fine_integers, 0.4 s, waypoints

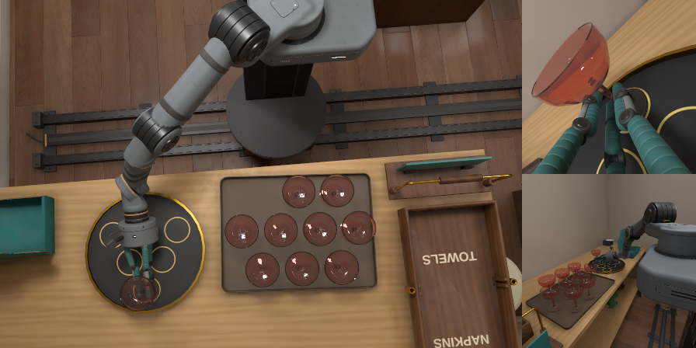R 686 -444 894, 95 1 -32, 1 -100 0, 18. Base. Camera 617 -128 2253, -17 2 -99, 8 100 1
68611,-44438,89416,-25507,-116,-18323,1806,0,0,0

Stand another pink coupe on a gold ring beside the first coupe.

68623,-44459,89372,-25428,-48,-18351,3149,-1,18,-1
